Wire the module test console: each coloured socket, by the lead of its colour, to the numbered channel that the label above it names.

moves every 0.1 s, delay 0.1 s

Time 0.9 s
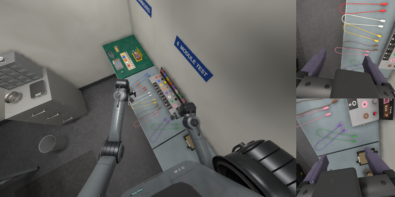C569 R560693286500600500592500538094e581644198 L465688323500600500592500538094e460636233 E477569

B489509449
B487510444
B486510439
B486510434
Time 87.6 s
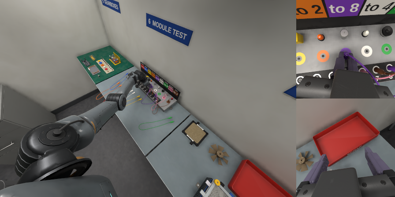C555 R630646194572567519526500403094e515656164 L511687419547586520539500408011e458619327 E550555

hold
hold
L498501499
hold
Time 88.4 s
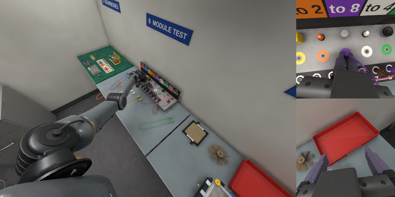C555 R630646194572567519526500403094e516656164 L511687420545587519540500408011e459618328 E550555

hold
L500500500
hold
hold
hold
L500500500500500500514
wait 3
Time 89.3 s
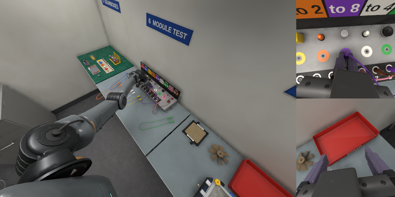C555 R630646194572567519526500403094e516656164 L511687420545587519540500408019e459618328 E550555

hold
hold
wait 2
L499497500
L497492499
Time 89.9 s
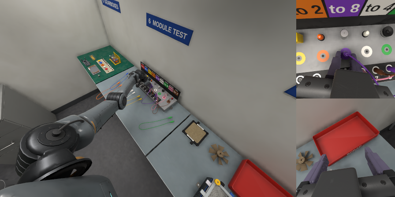C555 R630646194572567519526500403094e516656164 L511687420545587519540500408025e459618328 E550555

L494486498
L491480495501501500500
L488470488504508500500
L489464479508516501500
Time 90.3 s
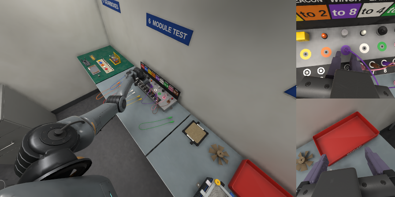C555 R630646194572567519526500403094e516656164 L507675416546586520533504406025e457624324 E550555

L497471470514524501500
L508483463517529501500
L514492460519532502500
L517497461520533502500e504518479
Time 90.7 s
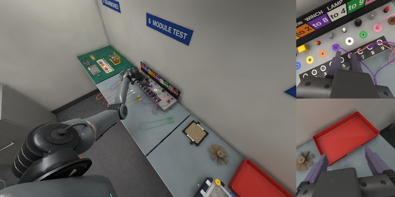C555 R630646194572567519526500403094e516656164 L509668402552583522497527404025e459632315 E550555

L517500464521533502500e500518478
L516502466522532502500e487519480
L515503467524532502500e468519483
L515503467524532502500e454516486
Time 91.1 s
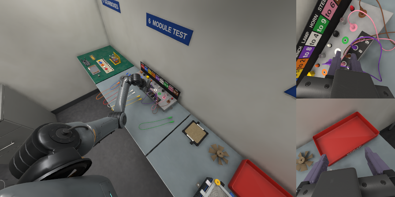C555 R630646194572567519526500403094e516656164 L515668387559577522454555431025e453641306 E550555

L514503468525531502500e447510490
L515503469525530501500e447505492
L515504468526530501500e459504489
L515504469527529501500
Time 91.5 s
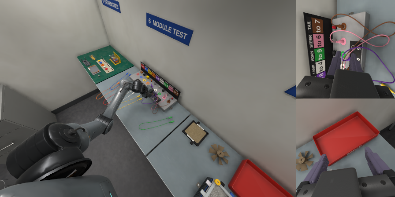C555 R629646194572567519526500403094e516656164 L521670373567571522431571483025e432644302 E550555

L515503469528528502500
L514503470529527502500
L514503470529526502500
L514504468530525502500e482504482
